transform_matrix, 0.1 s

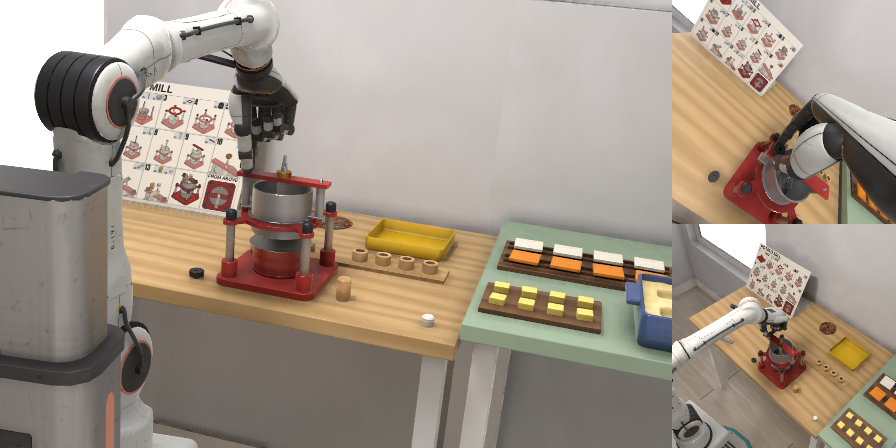R 572 -69 219, 0 -1 -100, 100 0 0, 9, tips 18 44 177, 24 86 179, 9 63 98, -14 58 89, -31 58 79. Base. Camera -944 -441 596, 95 13 -30, 16 -98 8
matrix: 0.004 1.000 0.001 0.572 1.000 -0.004 -0.010 -0.069 -0.010 0.001 -1.000 0.219; gripper: 0.009; thumb: 0.018 0.044 0.177; index: 0.024 0.086 0.179; middle: 0.009 0.063 0.098; ring: -0.014 0.058 0.089; little: -0.031 0.058 0.079
base: 0.000 0.000 0.000

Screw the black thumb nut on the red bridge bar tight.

matrix: 0.004 1.000 0.000 0.572 1.000 -0.004 -0.010 -0.068 -0.010 0.000 -1.000 0.219; thumb: 0.021 0.043 0.177; index: 0.022 0.089 0.179
